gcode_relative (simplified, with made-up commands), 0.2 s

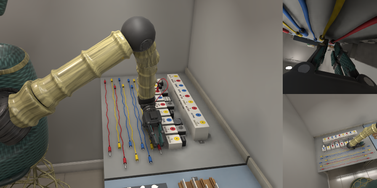R 625 -265 33, -16 -89 -42, 99 -17 0, 20. Base. Camera 175 -1055 810, 36 78 -51, 91 -42 1

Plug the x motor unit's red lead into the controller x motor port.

G91 G1 X1.3 Y1.8 Z-3.9 A0.0 B0.0 C0.2 S19.7
